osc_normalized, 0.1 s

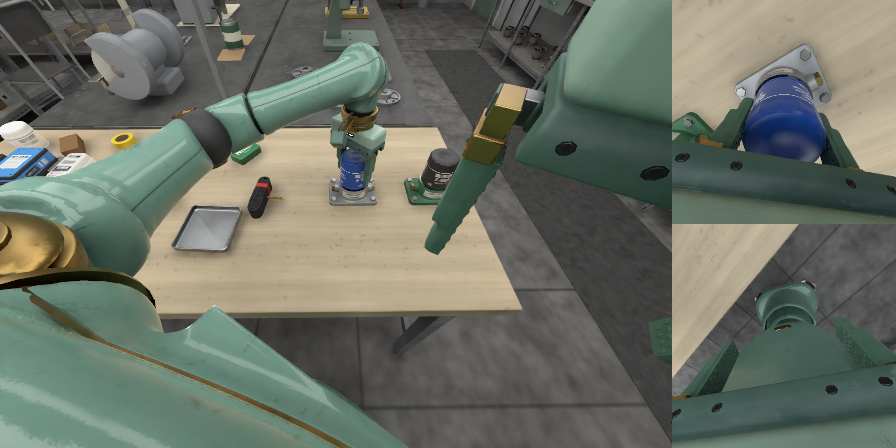R 284 -34 335, 0 0 -100, 0 -100 0, 110. L 577 234 78, 0 0 -100, 18 98 0, 67. Base. Camera 174 38 461, 51 31 -80, 52 -85 0

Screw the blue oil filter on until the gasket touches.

[0.000, 0.000, 0.000, 0.000, 0.000, 0.000, -1.00, -0.002, -0.001, -0.001, 0.000, 0.000, -0.333, -0.04, 0.000, 0.000, 0.000]
